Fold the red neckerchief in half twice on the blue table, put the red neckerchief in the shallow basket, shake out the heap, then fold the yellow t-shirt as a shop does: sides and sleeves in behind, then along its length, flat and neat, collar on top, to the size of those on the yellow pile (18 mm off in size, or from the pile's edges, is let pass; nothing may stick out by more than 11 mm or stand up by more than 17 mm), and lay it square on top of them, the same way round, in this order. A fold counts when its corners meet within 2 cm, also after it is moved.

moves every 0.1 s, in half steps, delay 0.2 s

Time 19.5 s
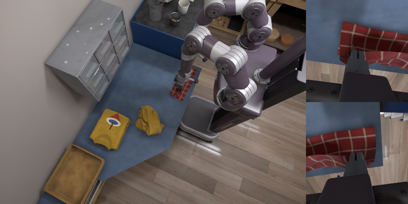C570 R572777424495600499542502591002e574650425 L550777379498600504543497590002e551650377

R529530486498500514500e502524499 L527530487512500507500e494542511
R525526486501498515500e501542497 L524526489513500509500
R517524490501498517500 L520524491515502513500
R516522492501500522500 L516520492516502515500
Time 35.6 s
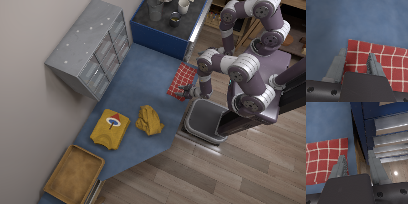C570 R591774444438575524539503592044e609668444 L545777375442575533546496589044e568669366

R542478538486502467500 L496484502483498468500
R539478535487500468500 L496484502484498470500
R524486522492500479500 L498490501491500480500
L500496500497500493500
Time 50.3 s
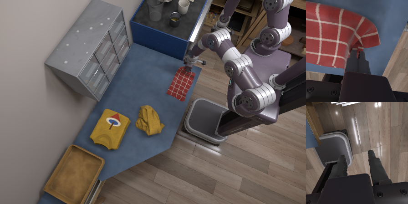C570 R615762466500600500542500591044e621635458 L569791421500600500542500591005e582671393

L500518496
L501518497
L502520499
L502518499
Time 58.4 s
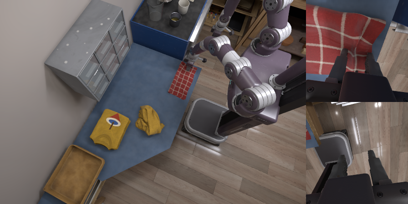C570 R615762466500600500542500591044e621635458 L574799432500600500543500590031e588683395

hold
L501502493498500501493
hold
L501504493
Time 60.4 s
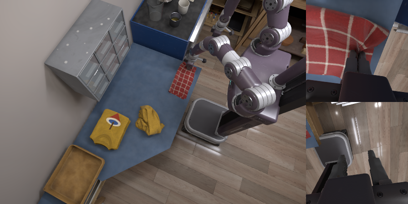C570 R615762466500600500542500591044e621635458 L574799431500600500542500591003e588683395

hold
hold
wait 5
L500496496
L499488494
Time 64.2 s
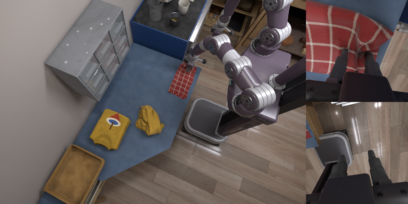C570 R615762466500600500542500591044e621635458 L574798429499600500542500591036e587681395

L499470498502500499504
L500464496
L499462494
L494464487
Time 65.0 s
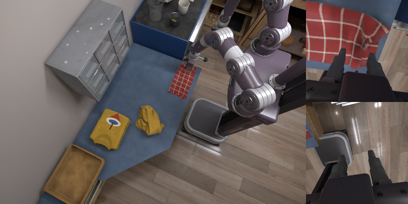C570 R615762466500600500542500591044e621635458 L571785423500600501542499591044e584667394

L465478426
L459480418
L456482412
L455482409
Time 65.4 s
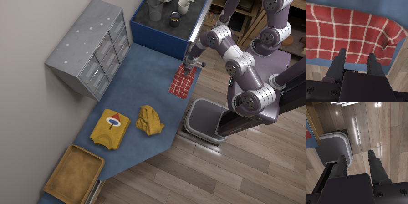C570 R615762466500600500542500591044e621635458 L563782409500600501542499591044e576659388

L456484406
L454486407
L456488410
L460490415
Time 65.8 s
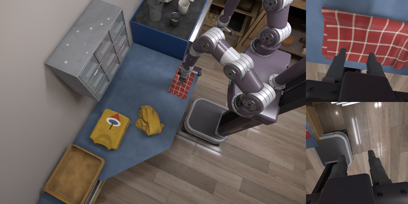C570 R615762466500600500542500591044e621635458 L553778389500600501542499591044e564653377

L463492422
R501498497 L467494434
L474496446
L485498467
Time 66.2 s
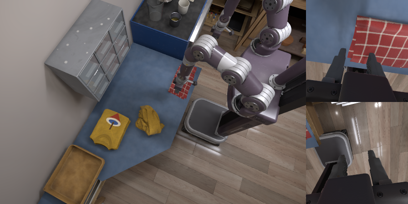C570 R615762466500600500542500591044e621635459 L545777373500600501542500591044e555651365

hold
hold
hold
hold
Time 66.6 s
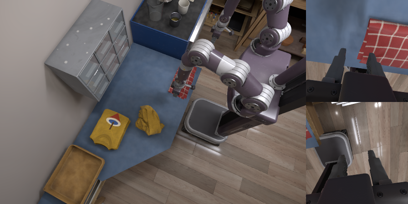C570 R615762466500600500542500591044e621635458 L543777369500600500542500591044e553651362

L518512500500500500489
L535524503500500500476
L545532506
L548536504500500500489
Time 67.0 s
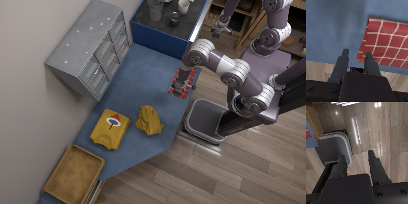C570 R614762466500600500542500591044e621635458 L547779370500600500542500591020e554653365

L546540505
L546540503
L536538501
L527536501
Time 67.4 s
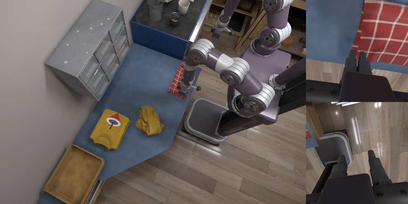C570 R615762466500600500542500591044e621635458 L557788371500600500542500591008e557661371

L518534500
L510530498500500500503
L505524497500500500503
L505518497502500499497
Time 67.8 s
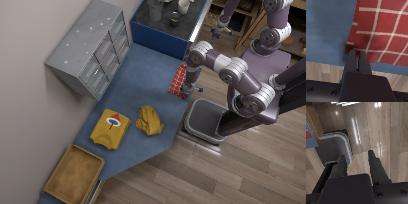C570 R615762466500600500542500591044e621635458 L561797372500600500542500591011e559669373

L504510498
L501502497e571508435
L498500496
L496500497
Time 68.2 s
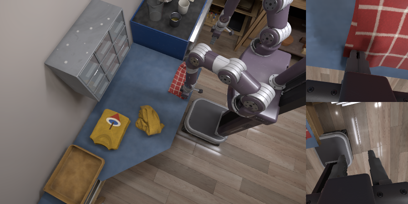C570 R615762466500600500542500591044e621635458 L561799372500600500542500591005e559672373

L492500497
L489500496
L489500494
L487500495
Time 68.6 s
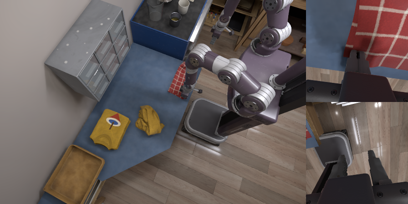C570 R615762466500600500542500591044e621635458 L560799371500600500542500591005e558672372

L489500496
L491500495
L494500496e559506446
Le560506450
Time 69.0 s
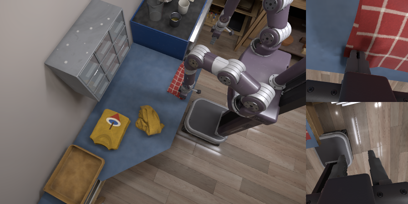C570 R615762466500600500542500591044e621635458 L558799371500600500542500591005e557672371

L497500499
Le528500480
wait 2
L499492498
L499484498501500502505
L496484497
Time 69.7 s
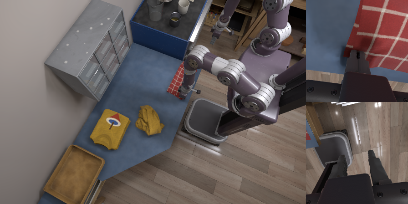C570 R615762466500600500542500591044e621635458 L557799371500600500542500591005e556671371

L494486496500500500509
L488488497
L484490499500500500506
L482492500
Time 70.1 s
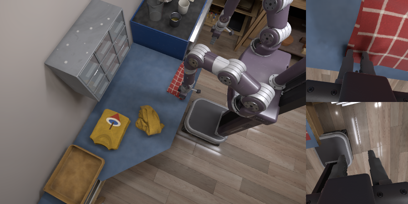C570 R615762466500600500542500591044e621635458 L556795370500600500542500591018e556668370

L484494499
hold
hold
L501500497
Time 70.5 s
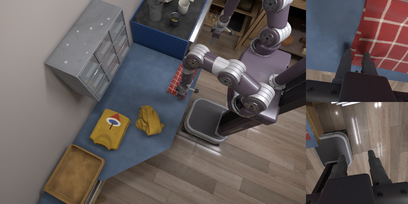C570 R614762466500600500542500591044e621635458 L552794371500600500542500591024e555667368

hold
L502500499500500500510
L503502505
L503504512500500500506
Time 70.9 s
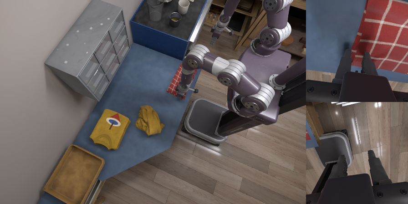C570 R614762466500600500542500591044e621635458 L552794371500600500542500591034e555667369

L503506512
L502508510498500501500
L503512505
L503514501
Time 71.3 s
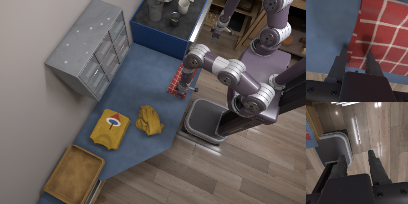C570 R615762466500600500542500591044e621635458 L553796373500600500542500591040e556669371

L501512497
L499510498
hold
hold
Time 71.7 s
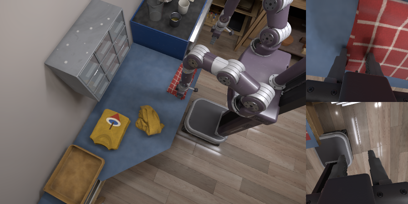C570 R615762466500600500542500591044e621635458 L553799374500600499542501591040e556672371

L501504497500496500500
L498504496500492500500
L496502497500486500500
L496504497500482500496
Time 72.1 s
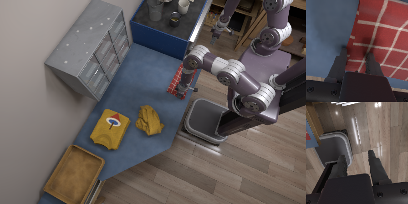C570 R615762466500600500542500591044e621635458 L552799374500600500539500592040e556672371

L496504497501480502500
L498504496500478500500
L496502497500478500500
L496502497500480500497
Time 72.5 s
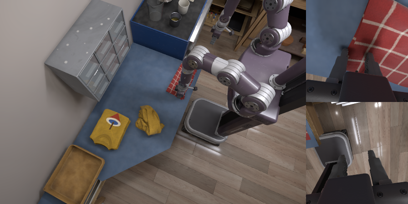C570 R615762466500600500542500591044e621635458 L552799374500600500525500597036e556672370

L496502497500484500496
L499504498500488500500
L501504497500494500503
L501502497
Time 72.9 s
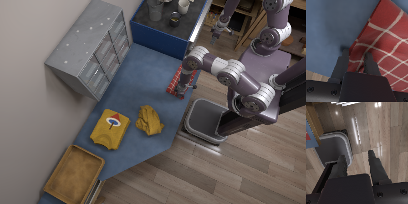C570 R615762466500600500542500591044e621635458 L551799374500600500515500599032e556672370

L501496497500502500500
L502490499500506500500
L504478498500510500500
L505470496500514500500
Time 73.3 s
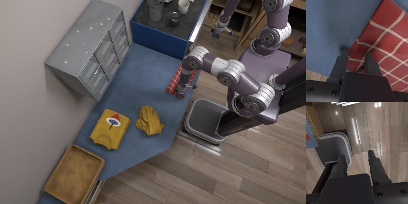C570 R614762466500600500542500591044e621635458 L551798374500600500516500599036e556671370

L505470496500514500500
L503476496500510500500
L502486499500506500500
hold
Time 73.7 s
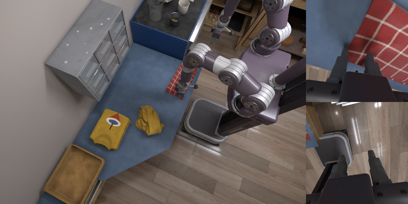C570 R615762466500600500542500591044e621635458 L552792373500600500526500597036e556665370

L499498498
hold
hold
L505492511500502500500
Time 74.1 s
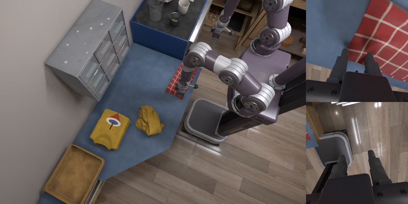C570 R614762466500600500542500591044e621635458 L551792373500600500526500596036e556665370

L511486524500504500503
L515482533500504500500
L516480539500506500500
L517482545501506502500
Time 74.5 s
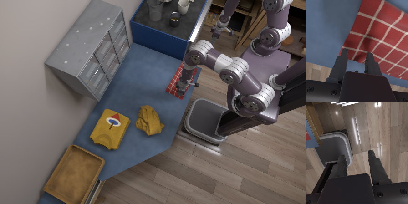C570 R615762466500600500542500591044e621635458 L554789379500600500529500596039e559663373

L518484547500506500500
L520486548500506500500
L519490551500506500500
L520496552500506500503
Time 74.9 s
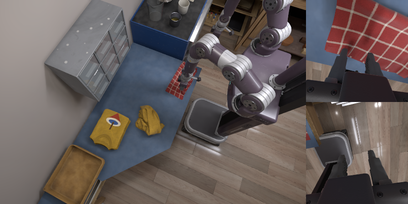C570 R614762466500600500542500591044e621635458 L558786390500600500533500594039e566660379

L523502553500506500500
L524506560
L525510563502504499500
L527512567502506499500
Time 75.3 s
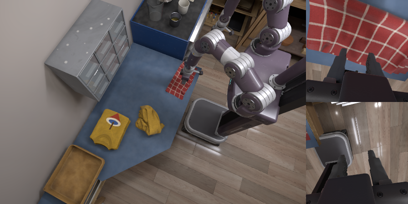C570 R615762466500600500542500591044e621635458 L562786401500600499536501593042e573662386

L527514567500506500500
L528514564501504502500
L527514562501504502503
L525514557502504499500
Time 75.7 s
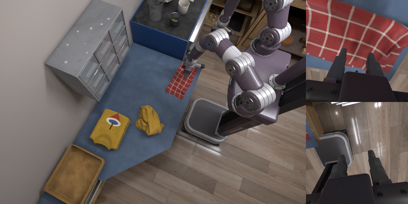C570 R614762466500600500542500591044e621635458 L569790418499600499540501592042e581668391

L522514552502504499500
L518512542
L513510532
L508506516
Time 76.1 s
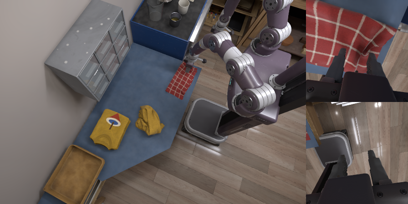C570 R614762466500600500542500591044e621635458 L572793428499600499542501591045e587676395

hold
hold
hold
hold
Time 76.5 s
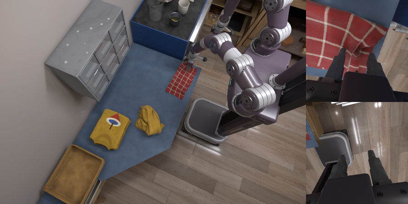C570 R614762466500600500542500591044e621635458 L573794430500600499542501591045e588678395

L501506497
L501514497
L501518497
L502518499
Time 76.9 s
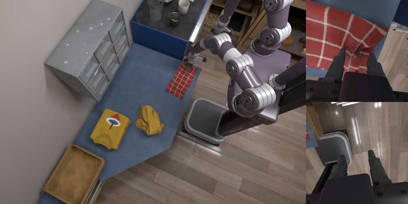C570 R615762466500600500542500591044e621635458 L573796430500600499542501591045e588680395

L502514499
L501510497
L501504497500502500497
L501504497500500500490
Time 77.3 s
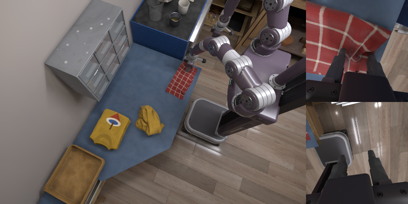C570 R615762466500600500542500591044e621635458 L574799430500600500542501591044e588683395

L500504496
L501504493498500501508
hold
hold
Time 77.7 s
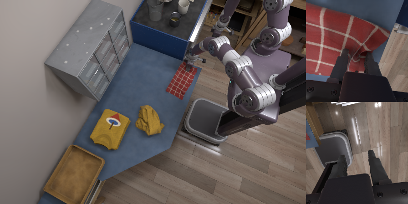C570 R615762466500600500542500591044e621635458 L574799431499600500542501591035e588683395

hold
hold
L500504496500500500495
L499504494
L499504489498500501490
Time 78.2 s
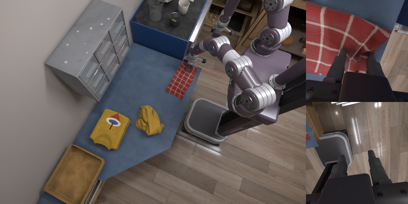C570 R615762466500600500542500591044e621635458 L573799430499600500542500591038e588683395

L499504487
L499504487499500498492
L498504486
L498504486498500501493
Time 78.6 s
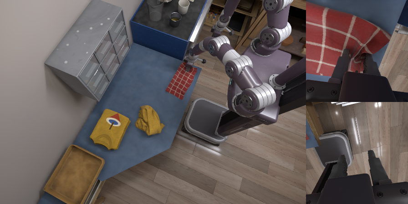C570 R615762466500600500542500591044e621635458 L573799429500600500542500591023e587683394

L498504486
L499504487500500500494
L498504486
L498504486498500501495
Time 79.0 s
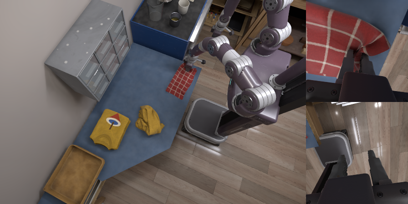C570 R615762466500600500542500591044e621635458 L572799428500600500542500591012e586682394

L498504486
L499504487500500500495
L499504487499500498495
hold
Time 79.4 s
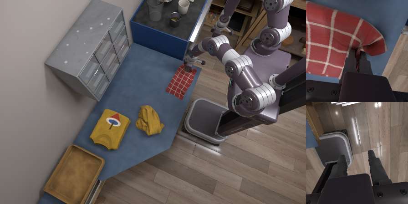C570 R615762466500600500542500591044e621635458 L571799426499600500542500591009e586681394

hold
hold
hold
L500504491
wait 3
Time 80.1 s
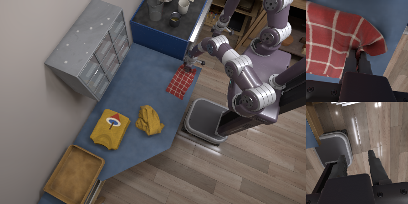C570 R615762466500600500542500591044e621635458 L571799426500600500542500591009e585681394

L500496491
L499490489
L498482492
L498476492
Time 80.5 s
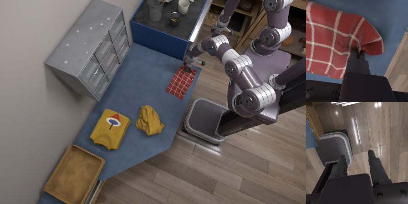C570 R614762466500600500542500591044e621635458 L571798425500600499542501591003e585680394

L498474492
L498476492502500499500
L498480492
L497484495
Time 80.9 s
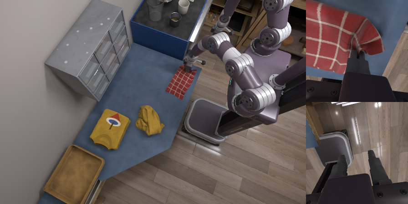C570 R615762466500600500542500591044e621635458 L570792423500600500542500591003e584674393

L498490496
hold
hold
hold
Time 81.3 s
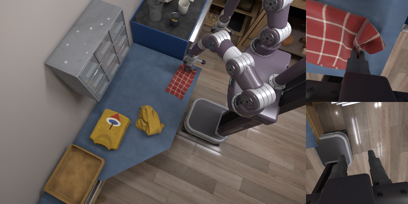C570 R615762466500600500542500591044e621635458 L570791423500600500542500591003e584672393

L498484490
L491470482
L486464476
L486462471500502500500
L483462468
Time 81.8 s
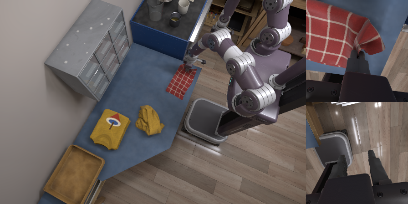C570 R615762466500600500542500591044e621635458 L568786420500600500542500591003e582666392

L482466466
L482474466498502501500
L482482466
L482490466500502500500
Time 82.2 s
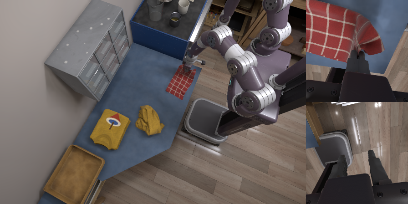C570 R615762466500600500542500591044e621635458 L565780414500600500543500590003e578658388

L482498466
L483504464500502500500
L480506463
L480508463500502500500
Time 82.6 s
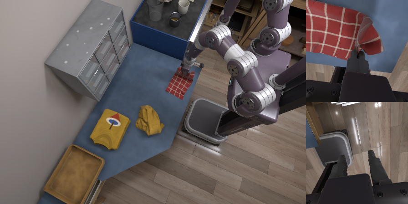C570 R615762466500600500542500591044e621635458 L561779407500600500545500590003e574656385

L481508465500504500500
L484510466
L486512469498502501500
L486514471498502501500
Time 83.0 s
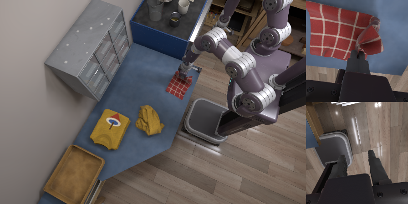C570 R614762466500600500542500591044e621635458 L556780400500600501547499588003e569657381

L485518474500502500500
L485524474500502500500
L488528475501504502500
L489528476
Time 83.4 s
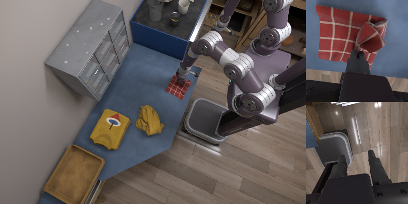C570 R615762466500600500542500591044e621635458 L553784394500600500548500588003e565661379

L492528479500502500500
L492524484
L496518486500502500500
L498510492
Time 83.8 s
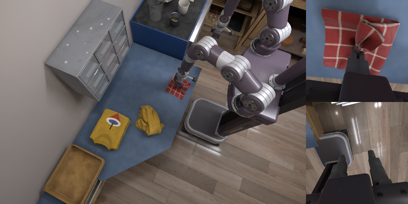C570 R615762466500600500542500591044e621635458 L550792390500600500550500587003e562667377

hold
hold
hold
L497500495
